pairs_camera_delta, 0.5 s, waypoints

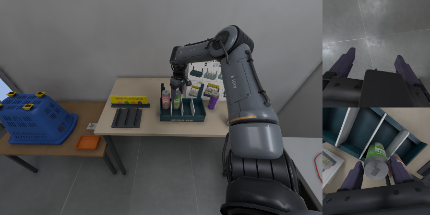R 101 -86 896, 0 71 71, -74 47 -48, 61. L -451 608 490, 0 71 71, 34 -66 67, 94. Base. Head -70 45. Camera 1522, 0 -71 -71

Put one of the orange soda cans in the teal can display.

R: position x=+60 y=-44 z=-48 rotation rx=+0.2 ry=-11.0 rz=-10.8 grip=+7 | L: position x=+0 y=+0 z=+0 | base forward=+0 left=+0 turn_left=+0.0
